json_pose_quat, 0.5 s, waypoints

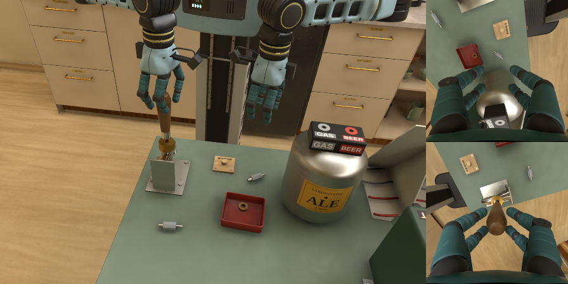R 525 -6 1071, 0 0 -100, 99 -17 0, 30, tips 18 -23 131, 19 23 131, -19 23 131, -19 -23 131. L 470 213 1056, 0 0 -100, -99 17 0, 41, tips 19 29 131, 19 -29 131, -19 -29 131, -19 29 131. Camera 1074 232 1464, -74 -16 -65, -25 97 4
{"right": {"position": [0.525, -0.006, 1.071], "rotation": [0.000, -0.764, -0.645, 0.001], "gripper": 0.030, "thumb": [0.018, -0.023, 0.131], "index": [0.019, 0.023, 0.131], "middle": [-0.019, 0.023, 0.131], "ring": [-0.019, -0.023, 0.131]}, "left": {"position": [0.470, 0.213, 1.056], "rotation": [0.000, -0.645, 0.764, 0.000], "gripper": 0.041, "thumb": [0.019, 0.029, 0.131], "index": [0.019, -0.029, 0.131], "middle": [-0.019, -0.029, 0.131], "ring": [-0.019, 0.029, 0.131]}}

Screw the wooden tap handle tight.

{"right": {"position": [0.524, -0.006, 1.071], "rotation": [0.001, -0.556, -0.831, -0.001], "gripper": 0.016, "thumb": [0.018, -0.016, 0.131], "index": [0.019, 0.015, 0.131], "middle": [-0.019, 0.014, 0.131], "ring": [-0.019, -0.015, 0.131]}, "left": {"gripper": 0.042, "ring": [-0.019, 0.030, 0.131]}}
